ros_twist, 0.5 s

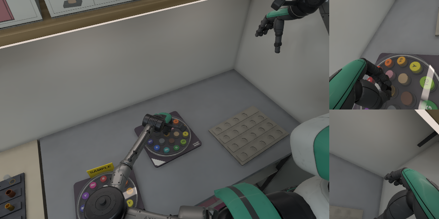R 570 -133 424, 0 0 -100, 100 0 0, 96, tips 15 -12 123, 21 106 124, 4 106 125, -13 107 122, -28 104 102. L 553 249 49, 4 -4 -100, -88 47 -5, 7, tips 15 -35 123, 24 -55 125, 6 -59 125, -11 -43 56, -22 -42 51. Base. Camera -14 377 821, 66 -14 -73, -24 -97 -3

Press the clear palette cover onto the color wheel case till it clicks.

right_twist: {linear: {x: 0.000, y: 0.000, z: 0.000}, angular: {x: 0.00, y: 0.00, z: 0.00}}
right_gripper: {position: 0.096}
right_thumb: {thumb_x: 0.000, thumb_y: 0.000, thumb_z: 0.000}
right_index: {index_x: 0.000, index_y: 0.000, index_z: 0.000}
right_middle: {middle_x: 0.000, middle_y: 0.000, middle_z: 0.000}
right_ring: {ring_x: 0.000, ring_y: 0.000, ring_z: 0.000}
right_little: {little_x: 0.000, little_y: 0.000, little_z: 0.000}
left_twist: {linear: {x: 0.000, y: -0.002, z: -0.004}, angular: {x: 0.00, y: 0.00, z: 0.00}}
left_gripper: {position: 0.010}
left_thumb: {thumb_x: -0.006, thumb_y: 0.048, thumb_z: 0.018}
left_index: {index_x: 0.008, index_y: -0.027, index_z: 0.011}
left_middle: {middle_x: 0.002, middle_y: -0.031, middle_z: 0.012}
left_ring: {ring_x: 0.000, ring_y: 0.000, ring_z: 0.000}
left_little: {little_x: 0.000, little_y: 0.000, little_z: 0.000}
cmd_vel: {linear: {x: 0.000, y: 0.000}, angular: {z: 0.000}}
